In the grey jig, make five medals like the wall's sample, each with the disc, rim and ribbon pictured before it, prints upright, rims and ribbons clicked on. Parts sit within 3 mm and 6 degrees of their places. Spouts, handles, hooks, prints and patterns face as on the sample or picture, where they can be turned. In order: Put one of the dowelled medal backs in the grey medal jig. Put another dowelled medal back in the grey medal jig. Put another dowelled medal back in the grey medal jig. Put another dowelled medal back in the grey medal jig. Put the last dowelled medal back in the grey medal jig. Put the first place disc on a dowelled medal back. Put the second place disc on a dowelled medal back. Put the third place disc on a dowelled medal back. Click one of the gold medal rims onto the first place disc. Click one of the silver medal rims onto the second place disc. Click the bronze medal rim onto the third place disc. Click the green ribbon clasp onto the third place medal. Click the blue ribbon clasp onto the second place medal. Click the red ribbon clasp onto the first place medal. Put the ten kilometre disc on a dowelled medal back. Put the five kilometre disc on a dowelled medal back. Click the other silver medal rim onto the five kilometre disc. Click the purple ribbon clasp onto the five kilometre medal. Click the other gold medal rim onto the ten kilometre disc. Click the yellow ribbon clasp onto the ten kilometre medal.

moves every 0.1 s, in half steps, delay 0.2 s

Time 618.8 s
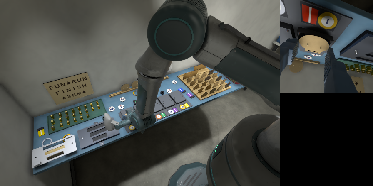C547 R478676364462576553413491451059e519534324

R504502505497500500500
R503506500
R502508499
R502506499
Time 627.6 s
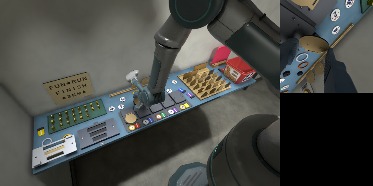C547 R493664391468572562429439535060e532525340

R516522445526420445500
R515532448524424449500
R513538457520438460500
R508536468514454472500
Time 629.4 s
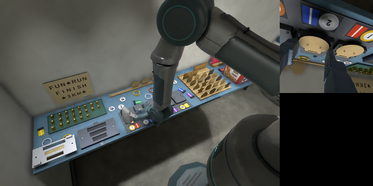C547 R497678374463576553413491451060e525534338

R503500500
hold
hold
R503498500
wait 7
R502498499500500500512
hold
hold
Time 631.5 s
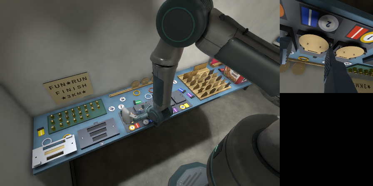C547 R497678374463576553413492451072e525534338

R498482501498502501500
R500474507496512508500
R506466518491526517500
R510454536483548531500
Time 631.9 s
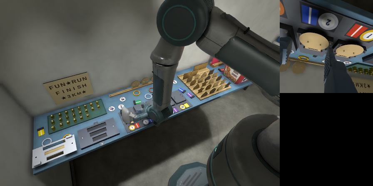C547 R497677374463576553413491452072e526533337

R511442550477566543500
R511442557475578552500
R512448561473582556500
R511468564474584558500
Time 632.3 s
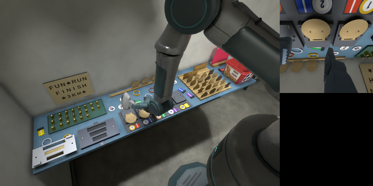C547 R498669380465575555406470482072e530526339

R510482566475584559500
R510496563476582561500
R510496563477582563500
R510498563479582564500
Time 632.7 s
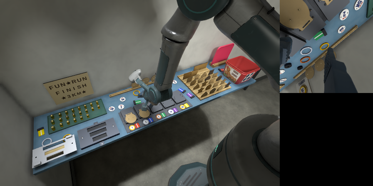C547 R499662393469573560432438540072e536521343

R507496562480580566500
R507498562481578567500
R507502562482578569500
R506514564482576569500
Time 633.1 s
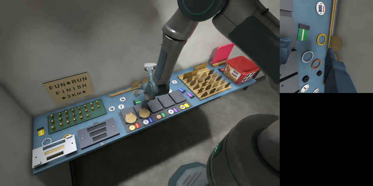C547 R501662408473570566506433574072e539525350

R505524562484574571500
R503536560485572569500
R504540555486566564500
R502540542491550550500
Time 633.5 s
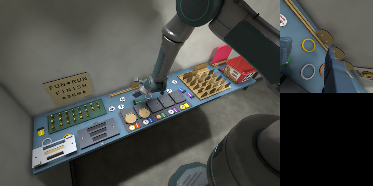C547 R501665419475567570564457564072e539531354

R502536526494532535500
R503528510498516517500
R502518503
R502508499
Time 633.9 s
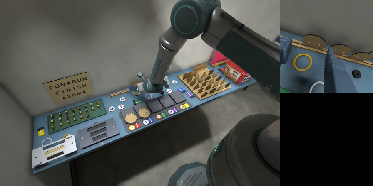C547 R501673428478564573593490536072e538542359

hold
hold
R500498497
R501498494500498500500
R501498492
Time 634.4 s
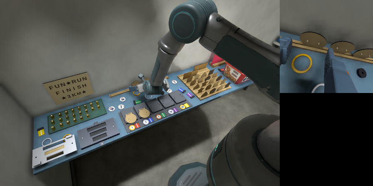C547 R502676429478564574594493534072e538545360

R497502502
R491508514
R491512522
R493508518
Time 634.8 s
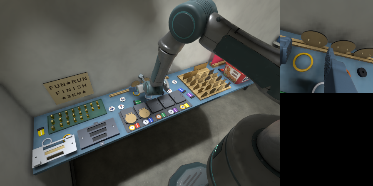C547 R501676428478564574593493535072e538545360

R496502511
hold
hold
hold
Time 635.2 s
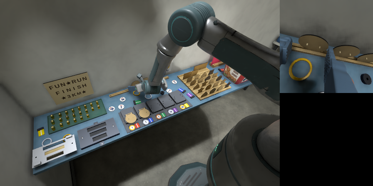C547 R500679432478564574593492535072e538548361

R502496499501500502482
hold
hold
hold
hold
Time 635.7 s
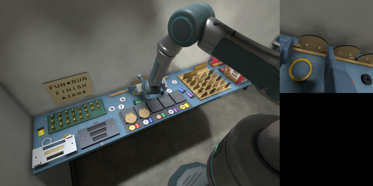C547 R500679432477564574593493535060e538548361

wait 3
R502486499
R502472499
R502464499
R502464499499498498500
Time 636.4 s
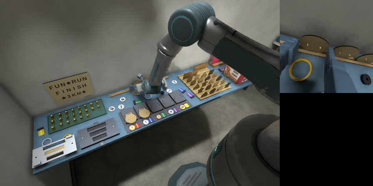C547 R499677432477563574593493535059e538548361

R504464492500490490500
R507462482504480479500
R513458467510462460500
R516456455515446443500
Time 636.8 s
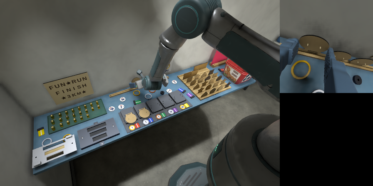C547 R500670431477564573591489539059e539541360

R518464448519434433500
R520482444521428431500
R520494444521426431500
R522500443521426431500
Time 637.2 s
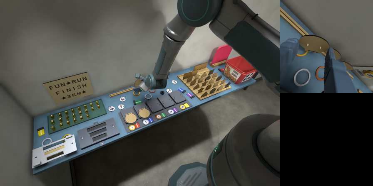C547 R503663422475566571558452566059e541531356

R520500444522426430500
R522500443522424433500
R519498443523424435500
R519498443523424437500
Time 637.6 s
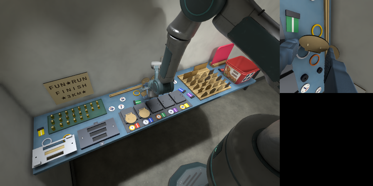C547 R507663411472569567490428569059e541527354

R519498443523422437500
R521500446524422439500
R521504446525422441500
R520512444525422443500
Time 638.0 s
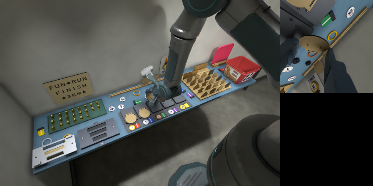C547 R511663399468571562429438535059e541524352

R520522444525420443500
R520534447525424448500
R514540456521438459500
R510540467514454472500
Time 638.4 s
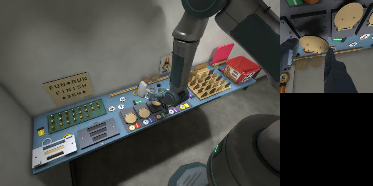C547 R515667388464574557407471478059e541524351

R507532482505474484500
R505522494502490493500
R502510499
hold
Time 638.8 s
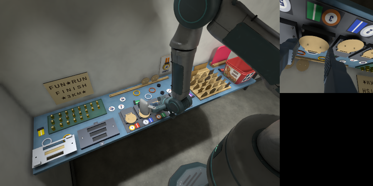C547 R517675383462576553414491451059e537532353

hold
hold
R498502497
R495504496
R496508495
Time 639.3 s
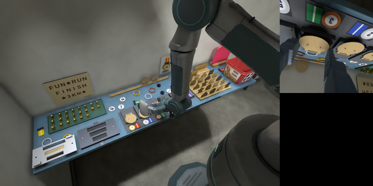C547 R517675383462576553413491451059e537532353

R500508497
R502508499
R501506502
hold
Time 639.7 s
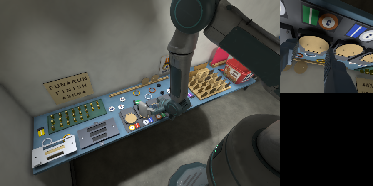C547 R516677382462576553413491451059e536534353

hold
hold
R500498500500500500512
hold
hold
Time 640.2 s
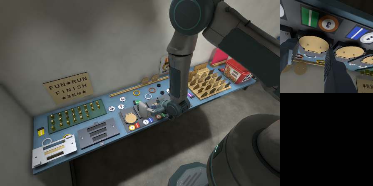C547 R516678382462576553413491451059e536535353

hold
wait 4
R502494499
R500488497
R498480501498506504500
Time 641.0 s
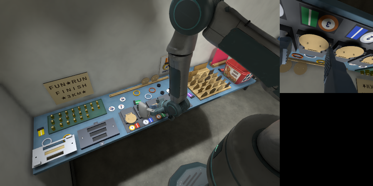C547 R516678382462576553413491451072e536535353

R500472510496516511500
R504460525489534521500
R508448540481556535500
R507440552478572547500
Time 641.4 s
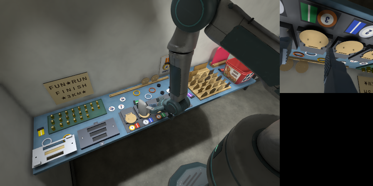C547 R515675383463576554411488455072e536532352

R508442557476580554500
R508454560475582557500
R507472562475582559500
R507488562476580561500
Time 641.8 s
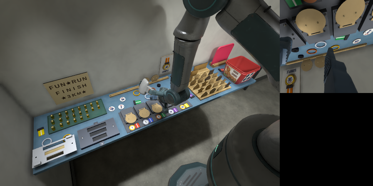C547 R517665393466574559409457502072e542522352

R507496562479580561500
R506498561480580563500
R506498561481580565500
R505496562483578566500
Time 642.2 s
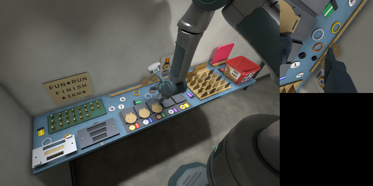C547 R518661406471572563450432554072e547521355

R505496562484576568500
R503504560484576568500
R502516559485574569500
R501528560485572569500
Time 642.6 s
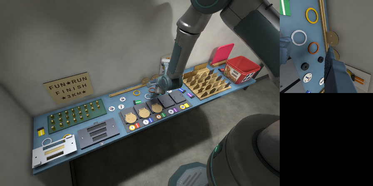C547 R518661418475568569520434572072e548525359

R502538559488570570500
R502540549491560560500
R502540536492544546500
R503534520496526528500
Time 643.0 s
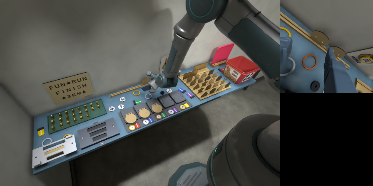C547 R518667431479565573578466552072e548533364

R503524508
R500514500
hold
R500498497500500500500
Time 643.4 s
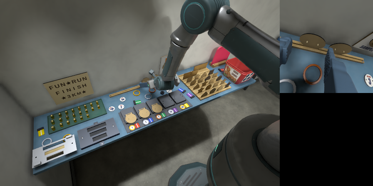C547 R519675437481563575593488534072e547543368

R500496497
hold
hold
hold
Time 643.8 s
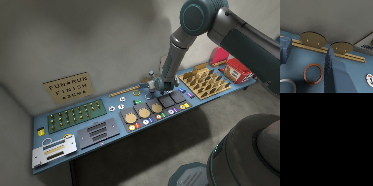C547 R519675436481563575593488534072e547543368

hold
R499496498
hold
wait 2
R498504507
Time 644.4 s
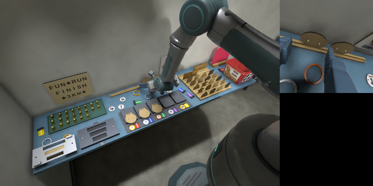C547 R518675436481563575593488534072e547543368

R495510514500498500500
R493512518
R494510515
R494504509
hold
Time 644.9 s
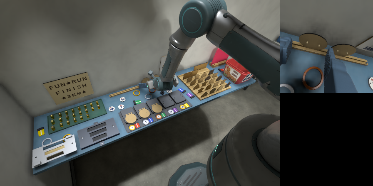C547 R517677439480563575593488535072e547545369

hold
hold
R500496497500500500482
hold
hold
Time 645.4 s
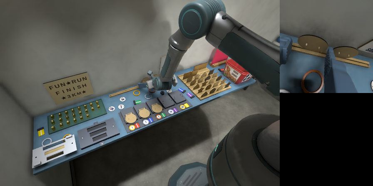C547 R517678440480563575593488535072e547547369

hold
hold
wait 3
R502486499
R502472499
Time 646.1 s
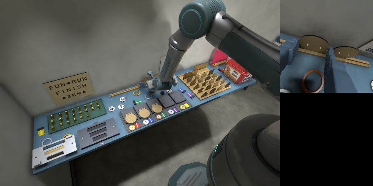C547 R517678440480563575593488535059e547547369

R500464500
R500464497500498500500
R503464490503490490500
R505462481505478476500
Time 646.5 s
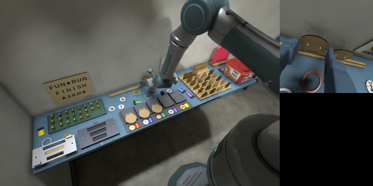C547 R516673440480563575593488535059e548543368

R510456467508460458500
R515456453512444443500
R519468445516432432500
R519486443518426428500
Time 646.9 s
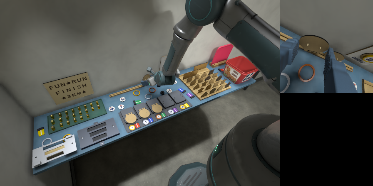C547 R518665435478564574579468552059e550535366

R519498443518424428500
R520500444518424431500
R522500443519424433500
R523500445520424434500
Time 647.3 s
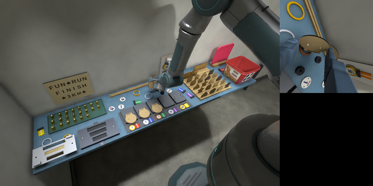C547 R522663424474567570520433572059e551527363

R523498445521424436500
R521498446521422439500
R523500445522422440500
R523500445522422443500
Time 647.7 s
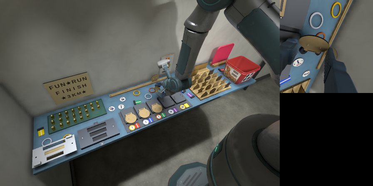C547 R526663413470570565452430553059e553524363

R524502446523422445500
R524508446524422446500
R524520446525422448500
R523532447525424451500
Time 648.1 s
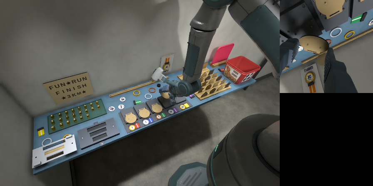C547 R532664401464573558409458496059e556522363

R517540457520436460500
R513542467515452471500
R508534481508474484500
R504522492504490495500
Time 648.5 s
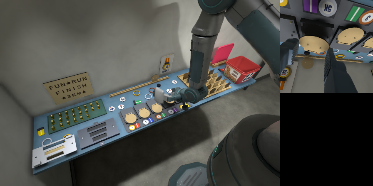C547 R535671393460575552412486454059e556527366

R502510496
R500502497
R500498497500500500500
hold
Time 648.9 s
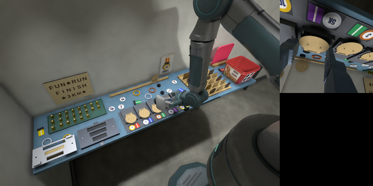C547 R536675391460576551416491447059e555532369

hold
R497502500
R496508498500498500500
R495510496
R499510496
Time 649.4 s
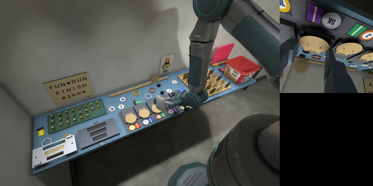C547 R535676391460576551416491447059e555533369

R500508497
R502506499
hold
hold
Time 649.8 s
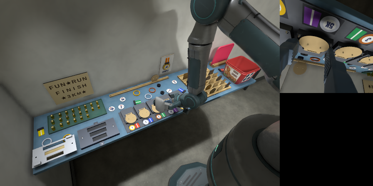C547 R535678391459576551416491446059e554535369

R500500500500500500512
hold
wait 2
R500500500
hold
